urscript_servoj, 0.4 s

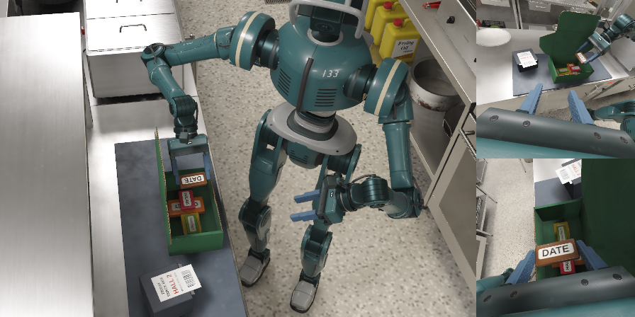R joints 28 63 -34 129 -116 65 8, 431 -196 164, 45 42 -79, 68 -73 0, 79. L joints 40 29 -8 106 -96 96 -32, 483 142 298, 21 -79 -57, -97 -25 0, 50. Torso joints 502. Base. Camera 1425 387 1525, -61 -27 -74, -46 89 5
servoj([0.4931, 1.0934, -0.5958, 2.2438, -2.0219, 1.1338, 0.1448]) # right
rq_move(72) # right
servoj([0.7039, 0.4984, -0.1424, 1.8560, -1.6704, 1.6756, -0.5535]) # left
rq_move(139) # left
set_torso([0.502])
set_base([0.000, 0.000, 0.0000])

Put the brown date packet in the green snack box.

servoj([0.3077, 0.9087, -0.6513, 2.0209, -2.3135, 0.7338, 0.0926]) # right
rq_move(86) # right
servoj([0.7031, 0.4983, -0.1416, 1.8557, -1.6697, 1.6753, -0.5543]) # left
set_base([0.000, 0.000, 0.0001])
